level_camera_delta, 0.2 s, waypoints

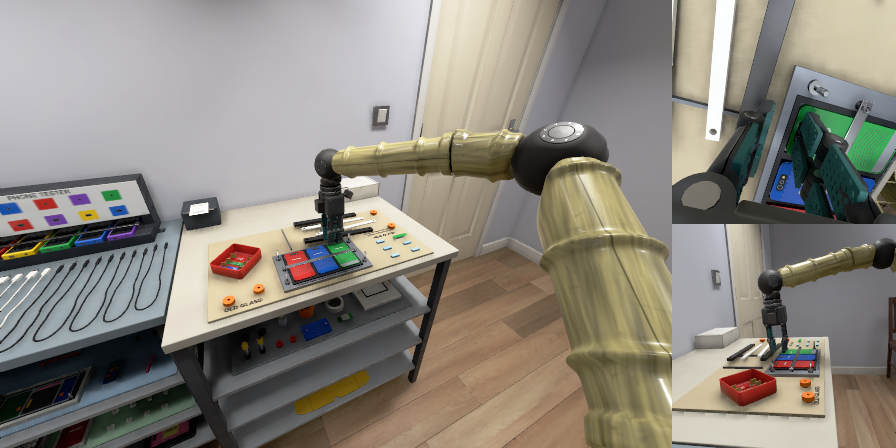R -11 430 675, 3 100 -6, 40 -7 -91, 29. Camera 474, 0 50 87, 100 0 0

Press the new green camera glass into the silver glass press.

R499499501506500503500
